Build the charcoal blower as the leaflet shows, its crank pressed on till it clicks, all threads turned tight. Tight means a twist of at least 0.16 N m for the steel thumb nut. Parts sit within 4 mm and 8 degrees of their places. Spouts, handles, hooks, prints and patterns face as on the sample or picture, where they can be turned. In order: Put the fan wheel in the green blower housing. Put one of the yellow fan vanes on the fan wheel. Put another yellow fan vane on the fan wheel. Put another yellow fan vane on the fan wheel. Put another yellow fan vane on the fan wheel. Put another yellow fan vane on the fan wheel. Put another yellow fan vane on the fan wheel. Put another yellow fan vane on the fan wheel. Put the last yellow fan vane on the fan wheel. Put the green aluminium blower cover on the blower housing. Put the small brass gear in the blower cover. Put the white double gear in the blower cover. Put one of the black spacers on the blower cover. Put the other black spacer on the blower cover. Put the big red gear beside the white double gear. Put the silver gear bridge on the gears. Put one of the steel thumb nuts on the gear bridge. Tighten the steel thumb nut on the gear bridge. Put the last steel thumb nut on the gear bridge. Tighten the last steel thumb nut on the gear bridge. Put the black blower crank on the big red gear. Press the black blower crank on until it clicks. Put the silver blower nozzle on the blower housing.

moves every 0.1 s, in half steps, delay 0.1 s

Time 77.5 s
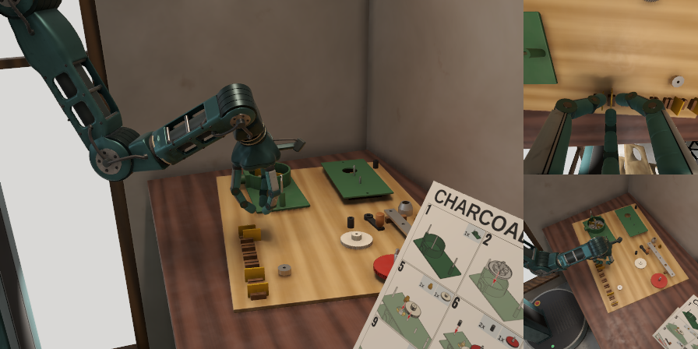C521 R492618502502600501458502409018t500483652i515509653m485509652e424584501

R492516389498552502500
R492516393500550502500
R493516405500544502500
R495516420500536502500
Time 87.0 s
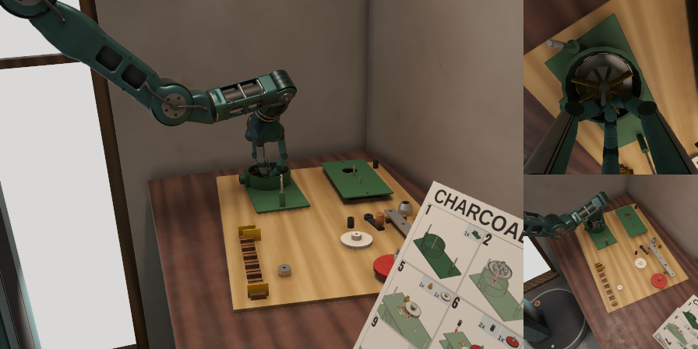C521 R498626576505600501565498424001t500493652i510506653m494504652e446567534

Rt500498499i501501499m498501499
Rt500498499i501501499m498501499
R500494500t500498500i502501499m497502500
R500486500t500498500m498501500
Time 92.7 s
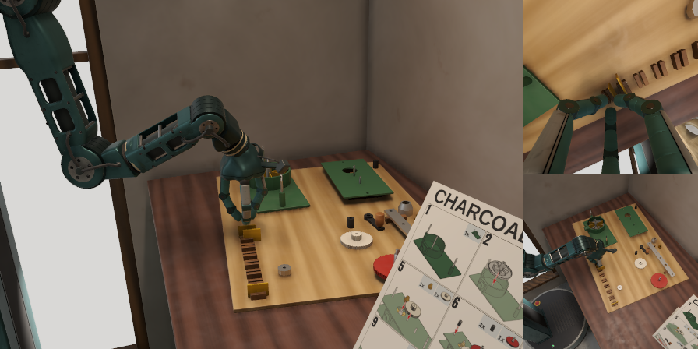C521 R484626513500600500421500439012t500486652i513507652m487507653e408589508

hold
R500500500
R500504498
R500508498
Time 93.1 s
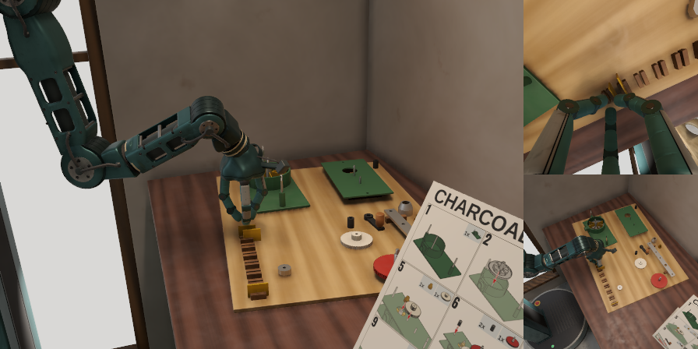C521 R484626513500600500421500439012t500486652i513507652m487507653e408589508

R500514500
R500518500
R500516500
R500510500
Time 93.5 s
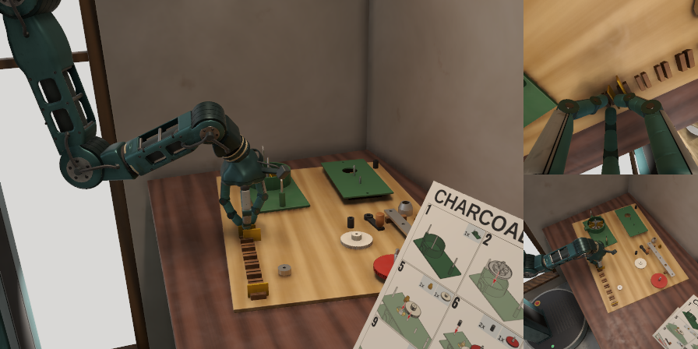C521 R484629513500600500421500439012t500486652i513507652m487507653e407589508

hold
hold
hold
R501500496
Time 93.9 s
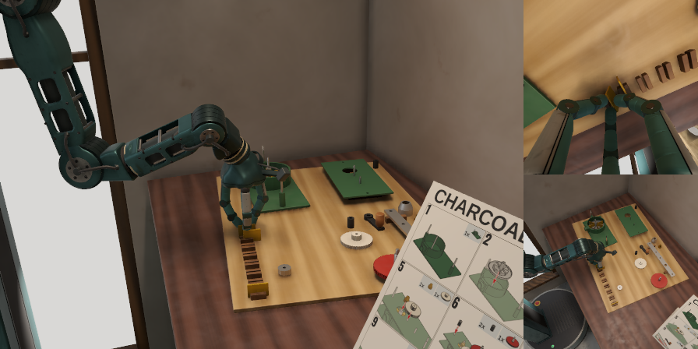C521 R484630513500600500421500439012t500486652i512507652m487507653e407589508

R501502494
hold
R500500498500502500500
Ri502501501
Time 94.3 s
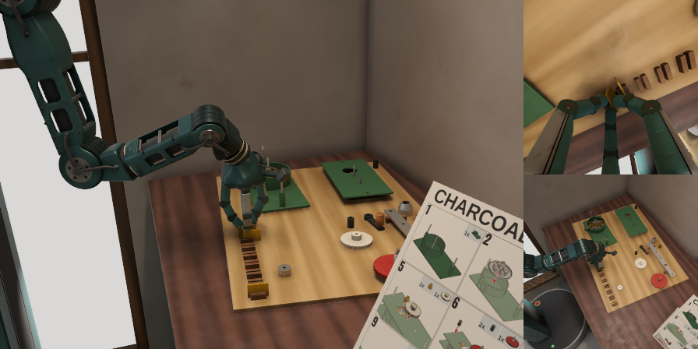C521 R484630512500600500420500440011t500486652i511506651m487507653e407589508

hold
Ri503502502
hold
hold
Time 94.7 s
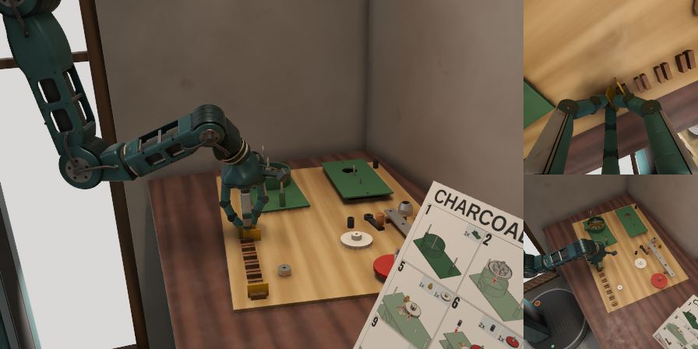C521 R484630512500600500420500440011t500486652i511506652m487507653e407589508

Ri503502502
Rt500502500i499500501m503498500
R498502498t500504500i496498500m505497500
R498504498t500505500
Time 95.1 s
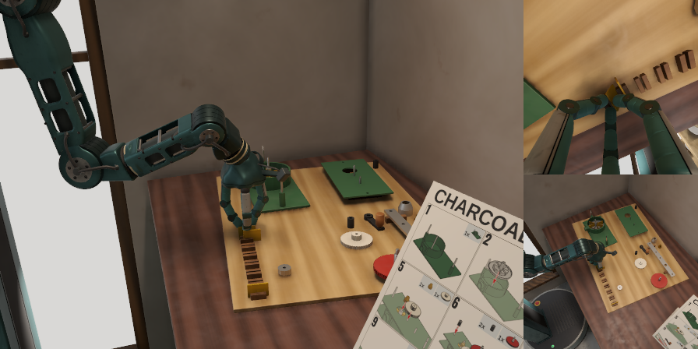C521 R484630512500600500420500440008t500488652i510506653m489506653e407589508

R500504500t500505500i499500500
Rt500505500m500500499
Rt500506500
R500502500t500504498i495497497m506496497
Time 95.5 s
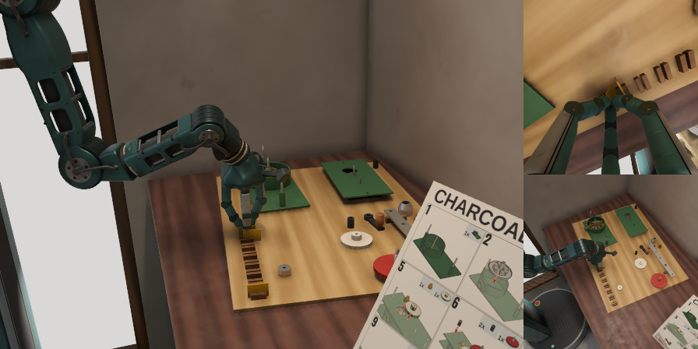C521 R484630512500600500420500440004t500491653i510506653m490505653e407589508

R500496498t500509494i487492493m514492493
R500490500t500514490i480488487m520488487
R501478506502496500500t500513492i481489488m516490489
R503470515502494500500t500510495i485491491m513493492
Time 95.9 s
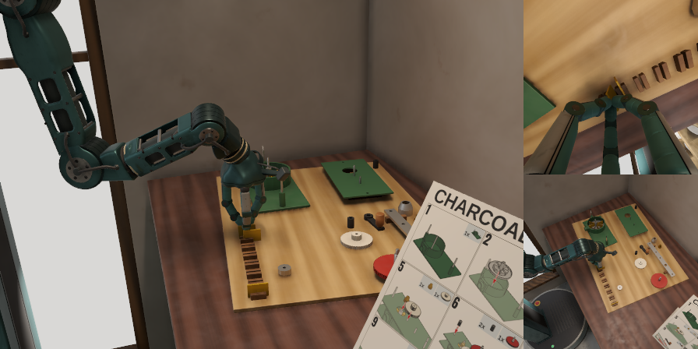C521 R484629512500600500420500440000t500493652i509505652m494503651e407589508

R509464530502488500500t500509495
R514460547502482502500
R516460566503476505500
R521462581505472505500
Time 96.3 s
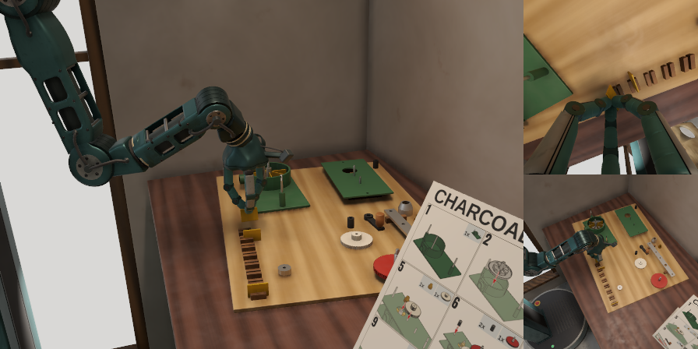C521 R486621520499600501427500432000t500493652i509505653m494503651e412589508

R523468596507466505500
R525470606507464505500
R525472608507464505500
R527472609509466504500t500511493i483490489m515492490
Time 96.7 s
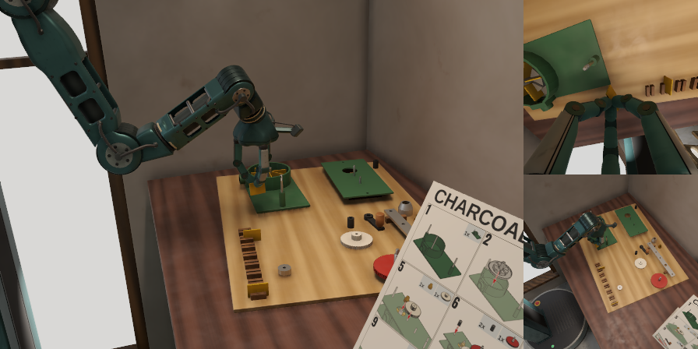C521 R491614541494600504445500416000t500493652i509505653m494503651e424585513

R527474607509468504500t500513492i481489487m516491488
R527474607509468504500t500514492i479488486m518489487
R527472609509470504500t500514492
R525474606509472504500
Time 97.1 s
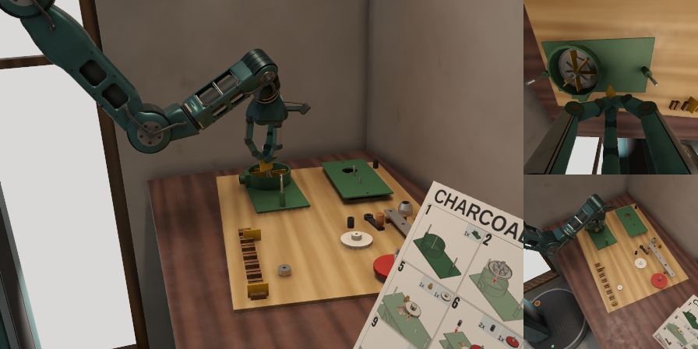C521 R497608566488599508469504405000t500493651i509505652m495503651e440575525

R521482593510476502500
R519494581508480501500
R515508562506486501500
R512518547504488501500
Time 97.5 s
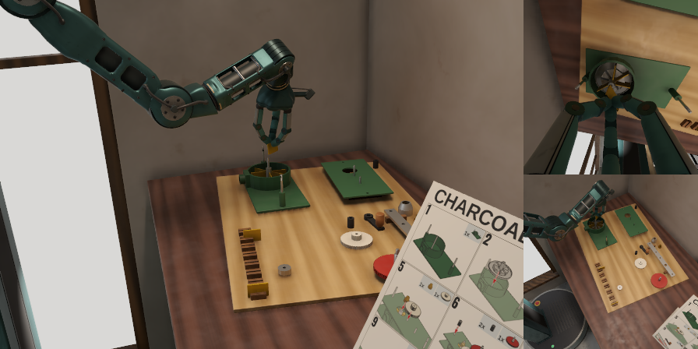C521 R501606583485598511483508402000t500493651i509505652m495503651e447567532

R507532528
R504544513t500509495i485492491m512493492
R502550502502500498500
R500548500
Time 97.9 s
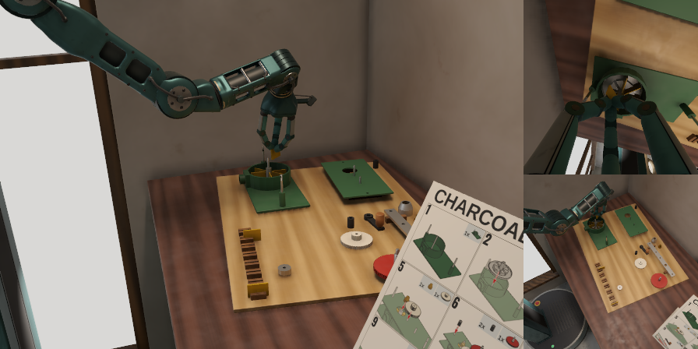C521 R502615588484598512487510401000t500493652i509505653m494503651e449564536

R500540498
R500530500500500500500
R500520500
R500512500
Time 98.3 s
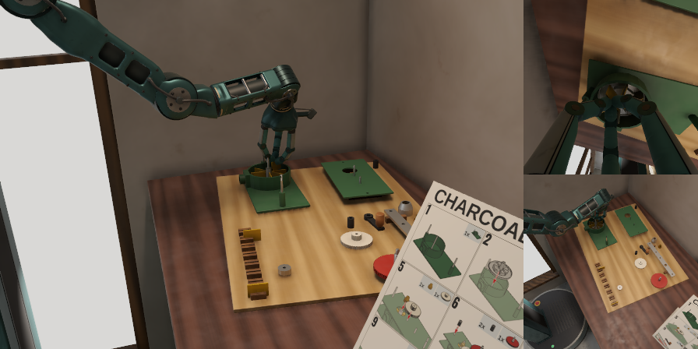C521 R502621588484598512487510401000t500493652i509505653m494503651e449564536

R500508500
Rt500510494i484491490m513492491
Rt500512493i482490488m515491490
Rt500510494i485491490m512493492
Rt500509495
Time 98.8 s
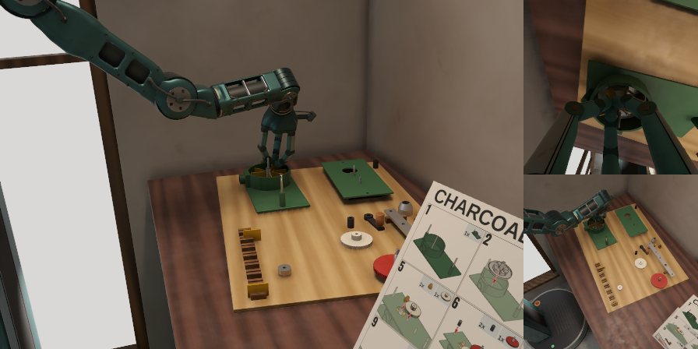C521 R502622588485598512487510401000t500493652i509505653m494503651e449564536

R498502500t500511494i483490489m514492491
R498504500502500502500t500513493i481489487m516491489
R498508500t500509495i485491491m512493492
R498510500502498502500
R496514501502496500500
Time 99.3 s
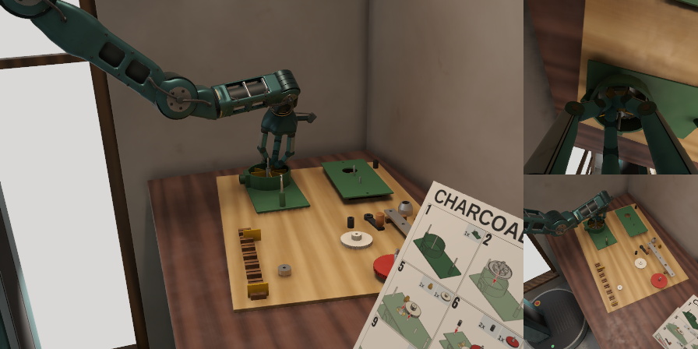C521 R501624588483598513487511401000t500493652i509505653m494503651e449564535

R498514502502494500500
R498514502500494500500
R500512502500494500500
R498510500
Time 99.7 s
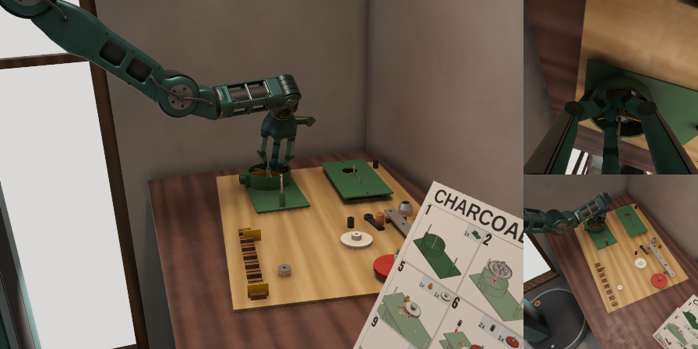C521 R501626588483598513491511401000t500493652i509505653m494503651e450563536

R498508500t500511494i483490489m514492491
Rt500513493i481489487m516491489
Rt500514491i480488485m518490487
Ri480488486
Rt500514492
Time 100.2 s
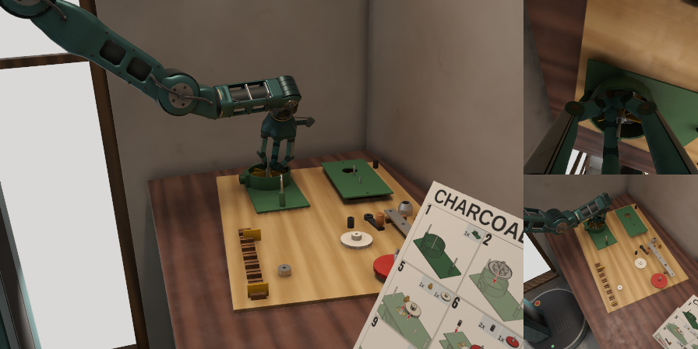C521 R501626588483598513492511401000t500493651i509505652m495503651e450562536

hold
R500504500t500509495i485492491m512493492
R500500500t500500499i496498497m501499498
Rt500493501i503502500m494504501
Rt500493501i504502500m493504502
Rt500494501m493504502
R498498498i503502501m494503502
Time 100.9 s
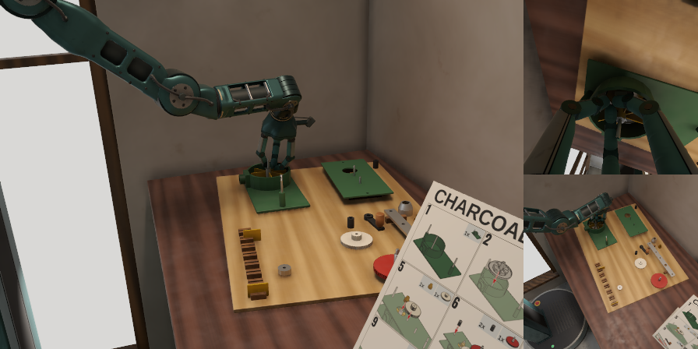C521 R501626588483598512492511401009t500487652i511506652m489506652e450562536

R500490498i503502501m498501501
R500480500
R500474500i501500500m501499500
R498476500t500501500i499500500
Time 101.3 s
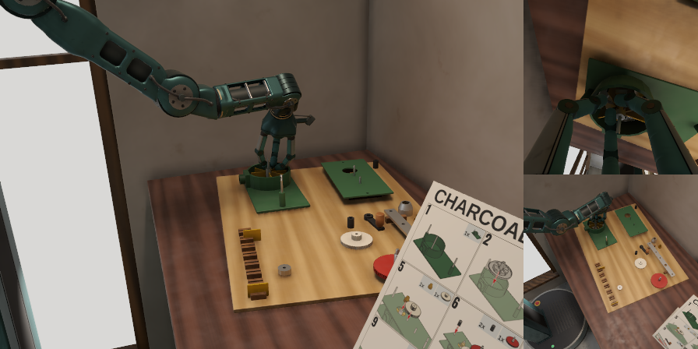C521 R501624588483598513492511401015t500485652i514508653m486508653e450563536

R500484500
hold
hold
hold
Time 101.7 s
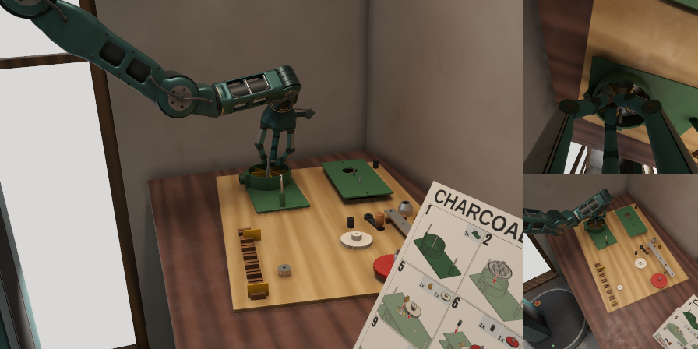C521 R501621588483598512492511401013t500486652i513508653m487508653e450563536

R500494500
R500486500
R498478498
R499470496
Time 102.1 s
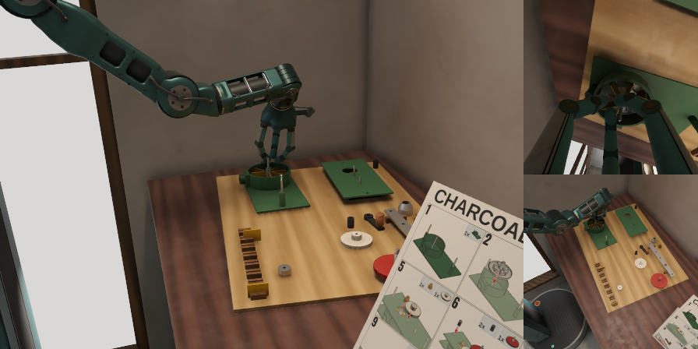C521 R501618588483598513492511401013t500486652i513507653m487508653e450563536

R497468483498504500500
R496468469496508499500
R491476450496512499500
R488484435494516499500
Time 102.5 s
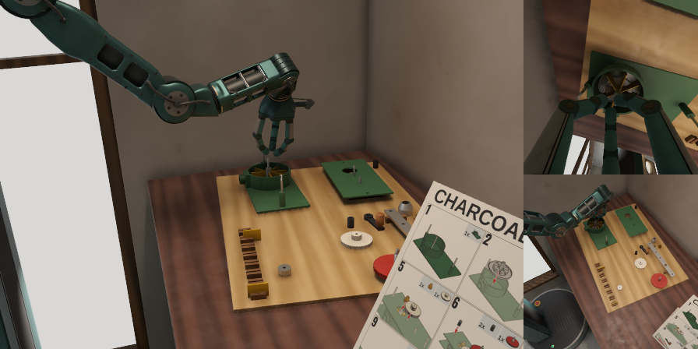C521 R500612584484598512488510401013t500486652i513507653m487508653e448566534

R485498416493520497500
R484508401493524497500
R483516395493528497500
R481518393491530496500
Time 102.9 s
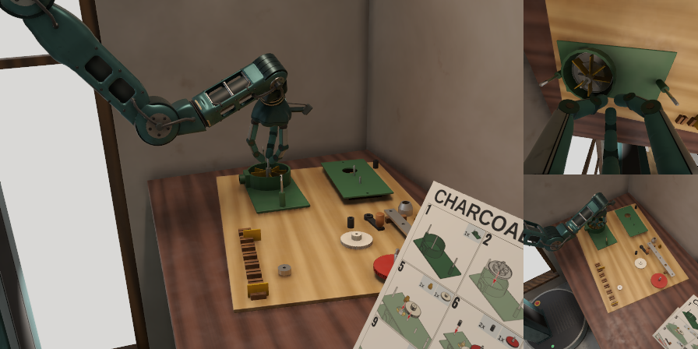C521 R497612565488599510473506404013t500486652i513507653m487508653e440574525

R482520391491532496500
R482520391491532496500
R482520389491534496500
R482520391493534497500
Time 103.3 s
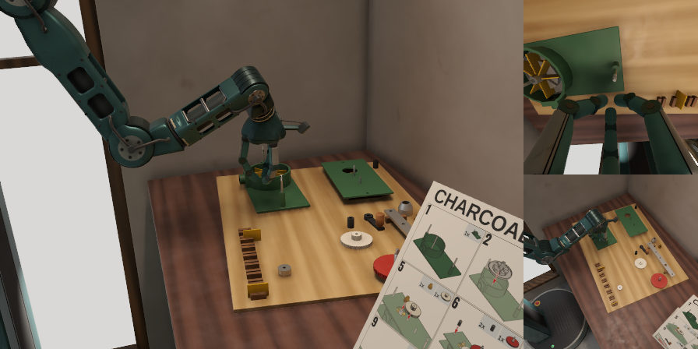C521 R493617539494600505449501414013t500486652i513507653m487508653e427584513

R481522393493536497500
R483522395493536495500
R485522408493532495500
R486522422494528497500
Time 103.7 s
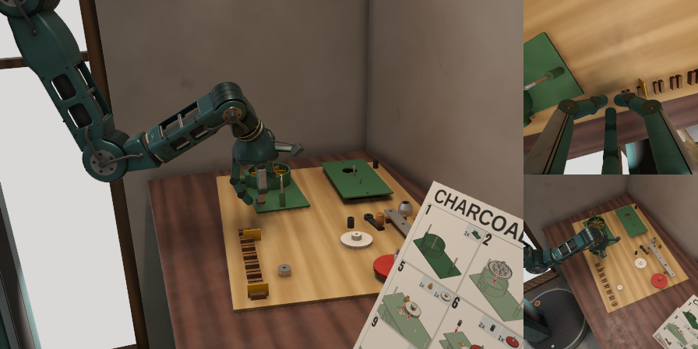C521 R489621518498600503429500430013t500486652i513507653m487508653e417587508

R491520441494522497500
R494516456496516497500
R497514475498510498500
R498510487498504500500
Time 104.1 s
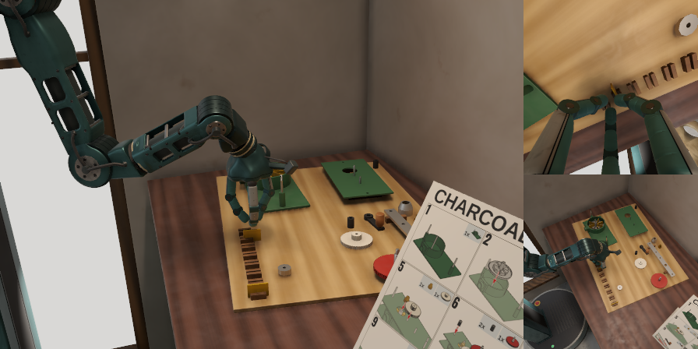C521 R488625508500600501420501439013t500486652i513507653m487508653e412588506

R499506496
hold
hold
hold
R500502500504500501500
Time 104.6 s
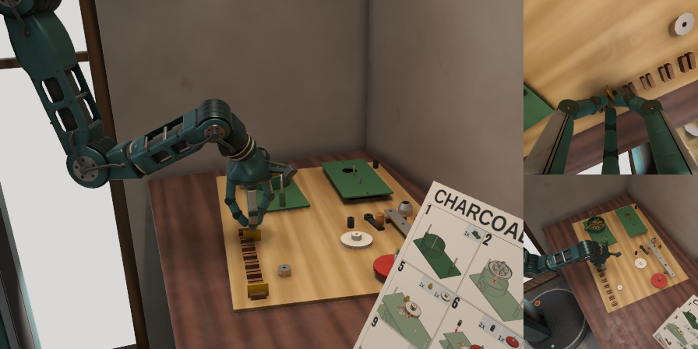C521 R488626507500600500420500440013t500486652i513507653m487508653e412588506

R500504498508500501500
R501508496510500502500
R501512494512498502500
R503514496510498502500
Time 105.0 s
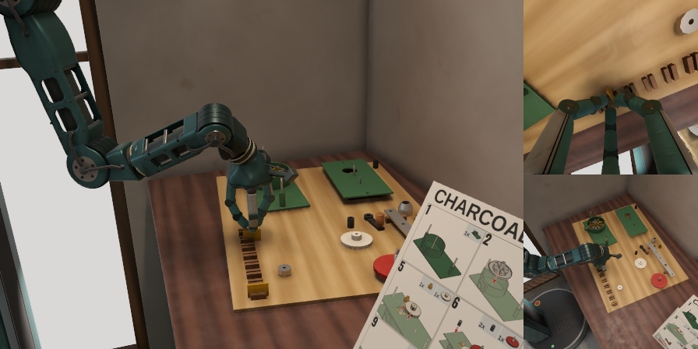C521 R488628507499600507421503439013t500486652i513507653m487508653e412588505

R500514498507500503500
R500510498
R500506500
hold
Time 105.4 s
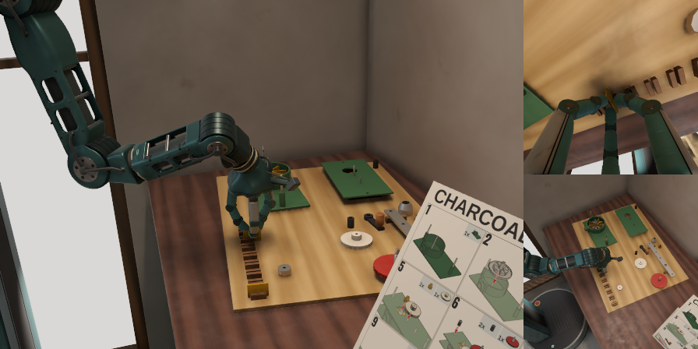C521 R488630506497599510420504439013t500486652i513507653m487508653e413588504

R500502500t500499500
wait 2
R500502500t500503500i497498500m503498500
Rt500505500i495497500m505497500
Rt500499500
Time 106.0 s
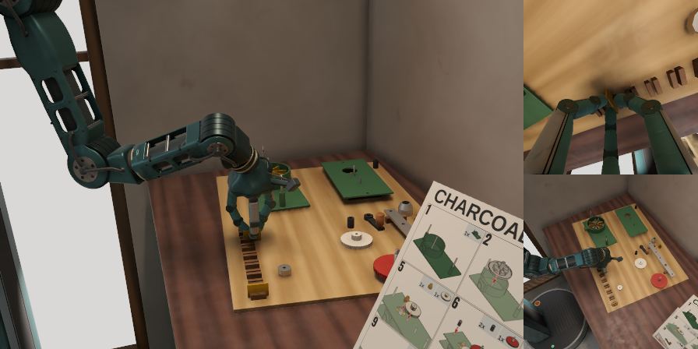C521 R488630506497599510420504439012t500485653i513507653m487507653e413588504

Rt500498500i495497500m506496499
Ri499499500m507496499
Rt500508497i492495495m509495494
R502496500t500514494i485491490m516491489
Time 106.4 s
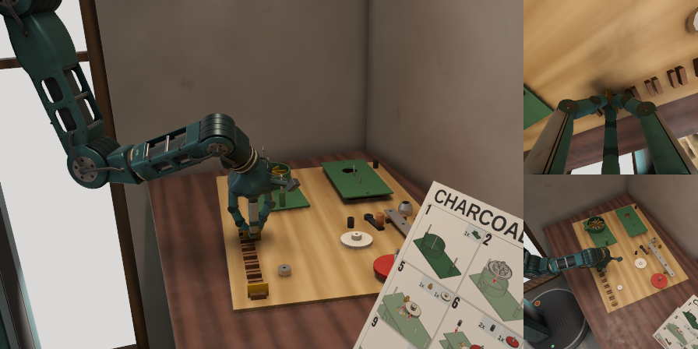C521 R488630507497599510420504440006t500487652i509505653m491505654e413588504

R502488500t500518491i479488484m522488483
R502476500500500498500t500513493i478487484m520489486
R499466504500498498500t500509495i482489487m515491489
R499462516500494500500t500506496i485491490m512493492
